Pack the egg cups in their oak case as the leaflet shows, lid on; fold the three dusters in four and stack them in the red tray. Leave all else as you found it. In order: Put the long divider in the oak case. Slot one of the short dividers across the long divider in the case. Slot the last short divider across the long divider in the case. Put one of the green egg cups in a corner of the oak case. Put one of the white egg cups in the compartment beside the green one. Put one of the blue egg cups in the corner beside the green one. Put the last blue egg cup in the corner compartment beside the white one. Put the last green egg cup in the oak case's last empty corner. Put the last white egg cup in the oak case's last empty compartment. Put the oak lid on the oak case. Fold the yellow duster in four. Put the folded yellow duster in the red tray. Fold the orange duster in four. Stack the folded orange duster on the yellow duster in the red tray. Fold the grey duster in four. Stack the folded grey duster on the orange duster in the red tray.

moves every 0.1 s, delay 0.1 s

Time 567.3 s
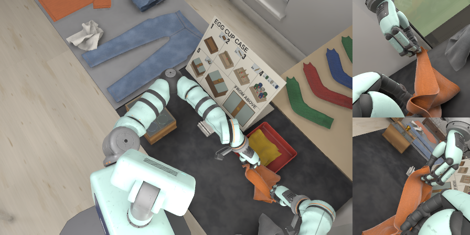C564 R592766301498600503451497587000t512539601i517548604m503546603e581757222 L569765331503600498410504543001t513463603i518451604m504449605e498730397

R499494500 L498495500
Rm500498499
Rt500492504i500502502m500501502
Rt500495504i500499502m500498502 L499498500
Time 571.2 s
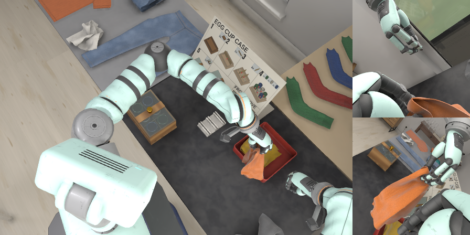C564 R593727301498600503451497587000t512536604i518543606m504543605e575702218 L569726331504600498409504542000t513463602i518451605m504450605e490686390

hold
B500505507
Rm500499500 L499498500500500501500 B500517523
B499528539
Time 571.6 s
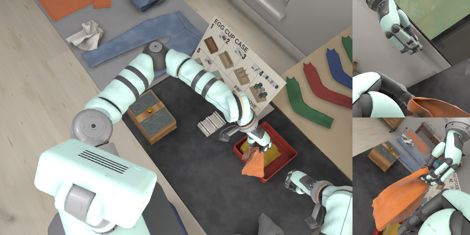C564 R592727303498600503450496586000t512536604i518543606m504543605e575702220 L568726333503600499409504540000t513463602i518451605m504450605e489686391

Ri500498499 B498534547
L494498507499500499500 B499532544
B500523530
B500510513
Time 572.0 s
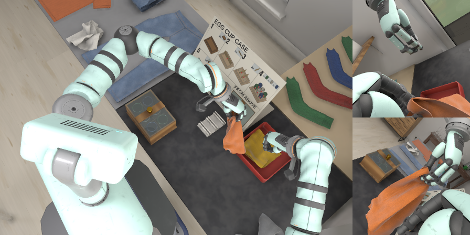C564 R577727335498600502439498579000t512536604i518544605m503543605e574702246 L550726362504600498404504528000t513463602i519451605m504450605e466686404

hold
hold
hold
hold
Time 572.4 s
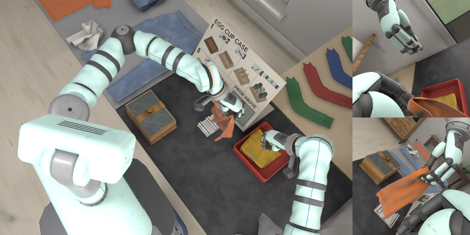C564 R578727333497600503438496579000t512536604i518544605m503543605e573702249 L551726359503600499404503527000t513463602i519451605m504450605e463686406

Rt501504499
hold
hold
hold
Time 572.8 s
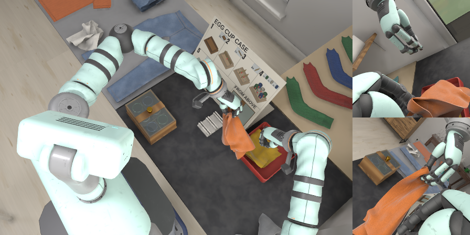C564 R577727336498600502438497579000t512537604i519544605m503543605e573702250 L549726362504600498404504527000t513463602i519451605m504450605e462686406

hold
hold
hold
hold
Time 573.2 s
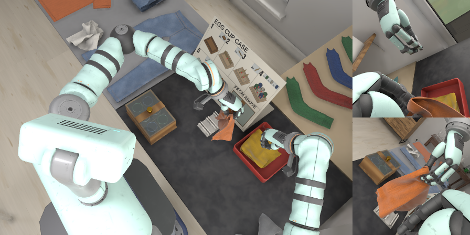C564 R577727334498600502438497579000t512537604i519544605m503543605e573702250 L550726361503600499404504527000t513463602i519451605m504450605e462686406

hold
hold
hold
hold
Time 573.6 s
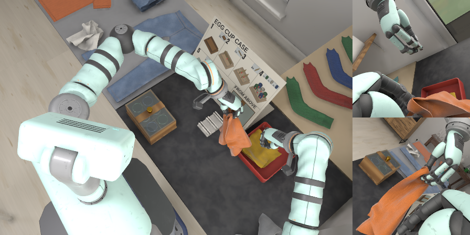C564 R577727335498600502438497579000t512537604i519544605m503543605e573702250 L549726361504600499404504527000t513463602i519451605m504450605e462686406

hold
hold
hold
hold
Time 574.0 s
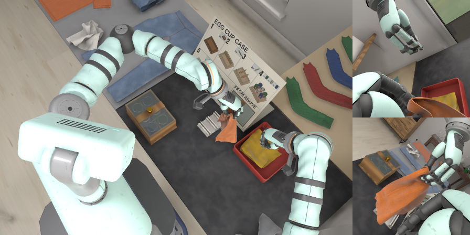C564 R577727335498600502438497579000t512537604i519544605m503543605e573702250 L549726361503600499404504527000t513463602i519451605m504450605e462686406

hold
hold
hold
hold
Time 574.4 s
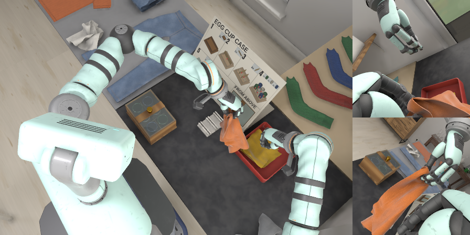C564 R577727334498600502438497579000t512537604i519544605m503543605e573702250 L549726361503600499404504527000t513463602i519451605m504450605e462686406

hold
hold
hold
hold
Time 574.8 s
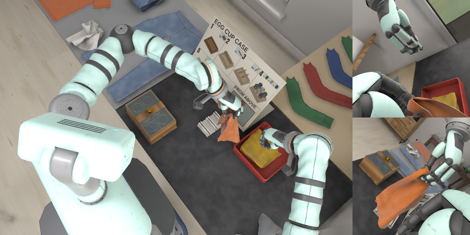C564 R577727335498600502438497579000t512537604i519544605m503543605e573702250 L549726361503600499404504527000t513463602i519451605m504450605e462686406

hold
hold
hold
hold
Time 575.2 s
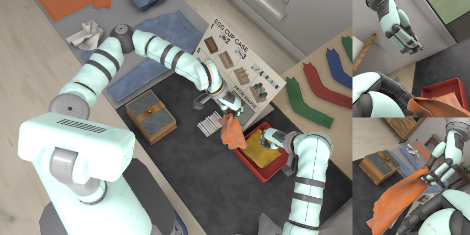C564 R577727335498600502438497579000t512537604i519544605m503543605e573702250 L549726361503600499404504527000t513463602i519451605m504450605e462686406

hold
hold
hold
hold
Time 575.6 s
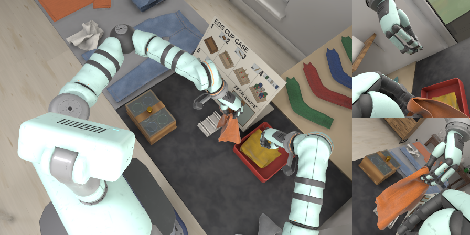C564 R577727335498600502438497579000t512537604i519544605m503543605e573702250 L549726361503600499404504527000t513463602i519451605m504450605e462686406

hold
hold
hold
hold
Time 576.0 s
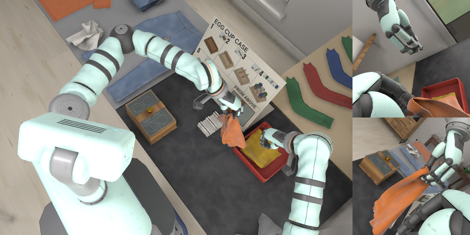C564 R577727335498600502438497579000t512537604i519544605m503543605e573702250 L549726361503600499404504527000t513463602i519451605m504450605e462686406

hold
hold
hold
hold
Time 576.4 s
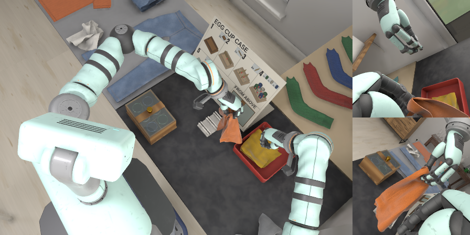C564 R577727335498600502438497579000t512537604i519544605m503543605e573702250 L549726361503600499404504527000t513463602i519451605m504450605e462686406

hold
hold
hold
hold
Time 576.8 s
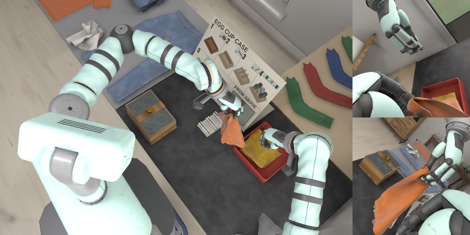C564 R577727335498600502438497579000t512537604i519544605m503543605e573702250 L549726361503600499404504527000t513463602i519451605m504450605e462686406

hold
hold
hold
hold
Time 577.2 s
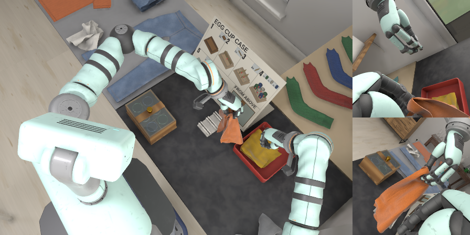C564 R577727335498600502438497579000t512537604i519544605m503543605e573702250 L549726361503600499404504527000t513463602i519451605m504450605e462686406

hold
hold
hold
hold
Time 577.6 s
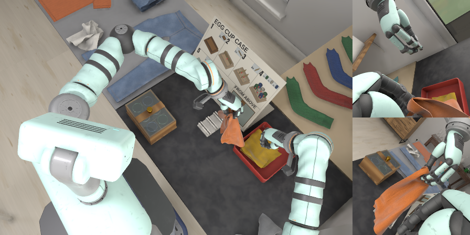C564 R577727335498600502438497579000t512537604i519544605m503543605e573702250 L549726361503600499404504527000t513463602i519451605m504450605e462686406

hold
hold
hold
hold
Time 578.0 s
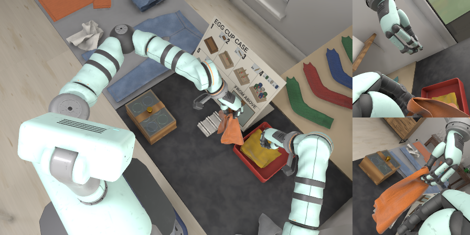C564 R577727335498600502438497579000t512537604i519544605m503543605e573702250 L549726361503600499404504527000t513463602i519451605m504450605e462686406

hold
hold
hold
hold
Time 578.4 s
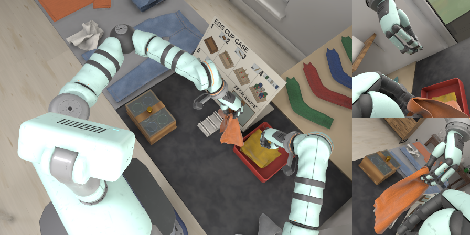C564 R577727335498600502438497579000t512537604i519544605m503543605e573702250 L549726361503600499404504527000t513463602i519451605m504450605e462686406

hold
hold
hold
hold
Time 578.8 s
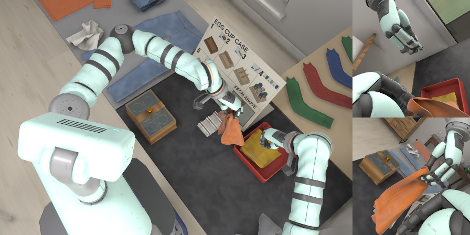C564 R577727335498600502438497579000t512537604i519544605m503543605e573702250 L549726361503600499404504527000t513463602i519451605m504450605e462686406

hold
hold
hold
hold
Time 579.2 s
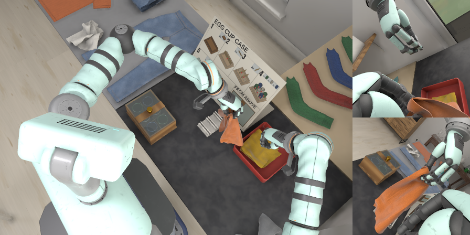C564 R577727335498600502438497579000t512537604i519544605m503543605e573702250 L549726361503600499404504527000t513463602i519451605m504450605e462686406

hold
hold
hold
hold
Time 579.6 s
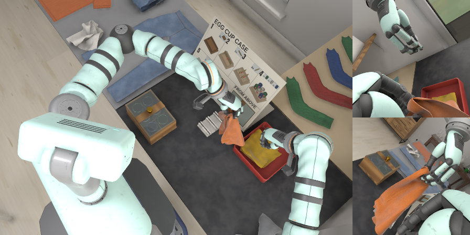C564 R577727335498600502438497579000t512537604i519544605m503543605e573702250 L549726361503600499404504527000t513463602i519451605m504450605e462686406

hold
hold
hold
hold
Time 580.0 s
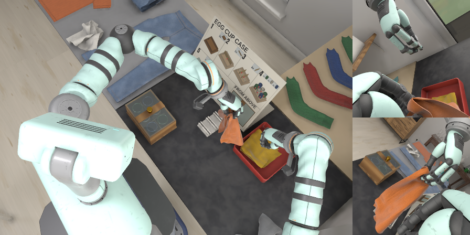C564 R577727335498600502438497579000t512537604i519544605m503543605e573702250 L549726361503600499404504527000t513463602i519451605m504450605e462686406

hold
hold
hold
hold
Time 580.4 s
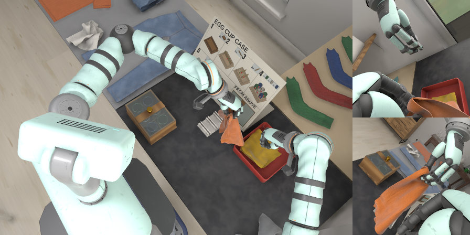C564 R577727335498600502438497579000t512537604i519544605m503543605e573702250 L549726361503600499404504527000t513463602i519451605m504450605e462686406

hold
hold
hold
hold
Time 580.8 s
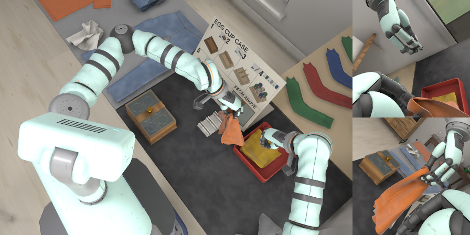C564 R577727335498600502438497579000t512537604i519544605m503543605e573702250 L549726361503600499404504527000t513463602i519451605m504450605e462686406

hold
hold
hold
hold
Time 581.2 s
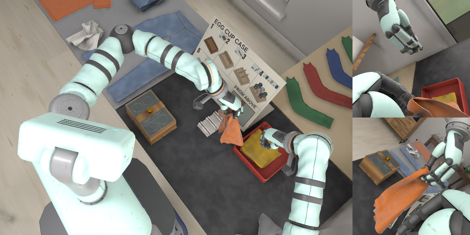C564 R577727335498600502438497579000t512537604i519544605m503543605e573702250 L549726361503600499404504527000t513463602i519451605m504450605e462686406

hold
hold
hold
hold
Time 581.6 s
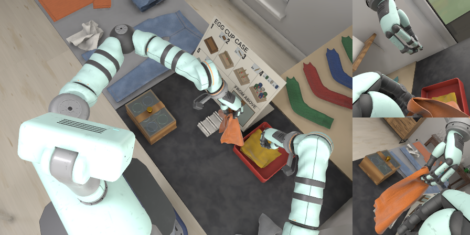C564 R577727335498600502438497579000t512537604i519544605m503543605e573702250 L549726361503600499404504527000t513463602i519451605m504450605e462686406

hold
hold
hold
hold
hold
